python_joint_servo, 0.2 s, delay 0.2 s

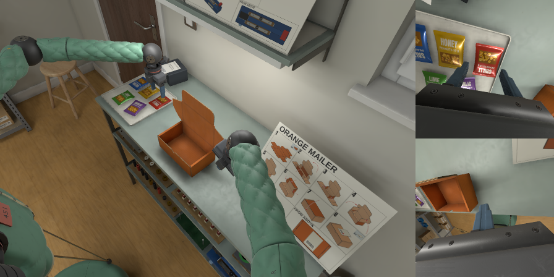R joints 105 55 -113 110 109 -60 47, 737 -224 145, 1 38 -93, 0 -93 -38, 0. L joints 83 50 -89 91 84 -86 41, 855 333 74, 0 1 -100, -1 -100 -1, 69. Torso joints 690. Base. Camera 334 -595 948, 43 47 -77, 74 -68 0
right.servo_j([1.832, 0.966, -1.970, 1.924, 1.897, -1.040, 0.826])
right.gripper.move(0.000)
left.servo_j([1.440, 0.866, -1.548, 1.583, 1.473, -1.497, 0.715])
left.gripper.move(0.069)
torso.move(0.690)
base.move(0.000, 0.000, 0.000)

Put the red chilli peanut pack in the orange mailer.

right.servo_j([1.831, 0.965, -1.970, 1.923, 1.897, -1.039, 0.826])
left.servo_j([1.423, 0.861, -1.575, 1.572, 1.462, -1.455, 0.714])
